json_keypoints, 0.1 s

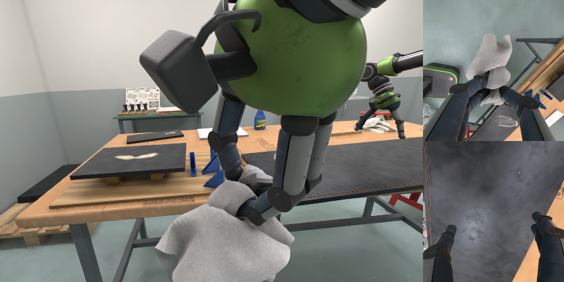R 658 -179 132, 0 0 -100, 100 0 0, 126, tips 0 -75 146, 12 74 147, -12 74 147. L 402 672 265, 25 -2 -97, 95 21 24, 0, tips 0 6 146, 12 -6 147, -12 -6 147. Base. Camera 275 771 367, 85 -43 -31, -47 -88 -3
{"right": {"points": [658.7, -178.6, 252.3, 585.3, -178.6, 132.6, 731.4, -178.7, 132.1], "thumb": [0.0, -74.8, 145.6], "index": [11.5, 73.6, 146.7], "middle": [-11.5, 73.6, 146.7]}, "left": {"points": [371.4, 674.7, 381.4, 411.1, 674.3, 267.7, 392.2, 670.1, 262.9], "thumb": [0.0, 6.2, 145.9], "index": [11.5, -6.3, 147.0], "middle": [-11.5, -5.5, 146.7]}, "base": [0.0, 0.0, 0.000]}

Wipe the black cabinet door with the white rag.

{"right": {"points": [658.2, -178.2, 252.4, 585.0, -178.2, 132.5, 731.1, -178.2, 132.3]}, "left": {"points": [371.3, 674.9, 381.3, 411.1, 674.5, 267.6, 392.2, 670.3, 262.8], "thumb": [0.0, -25.1, 124.8], "index": [11.5, 18.0, 132.6], "middle": [-11.5, 18.3, 133.1]}}
